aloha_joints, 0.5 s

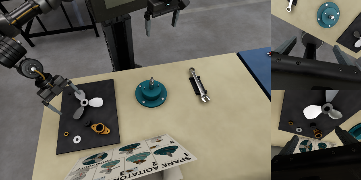R joints 44 75 -37 113 -77 -6 91, 475 -448 131, 35 24 -91, -51 86 3, 110. L joints 141 0 -122 103 -48 43 -166, 457 25 335, 0 0 -100, 0 -100 0, 110. Torso joints 755. Camera 908 -285 732, -50 19 -85, 43 90 -5
[2.456, 0.007, -2.126, 1.794, -0.833, 0.751, -2.891, 1.00, 0.776, 1.301, -0.639, 1.980, -1.350, -0.106, 1.595, 1.00, 0.755]

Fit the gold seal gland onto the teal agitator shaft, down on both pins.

[2.456, 0.007, -2.126, 1.794, -0.833, 0.751, -2.890, 1.00, 0.907, 1.159, -0.801, 1.982, -1.383, -0.214, 1.434, 1.00, 0.755]
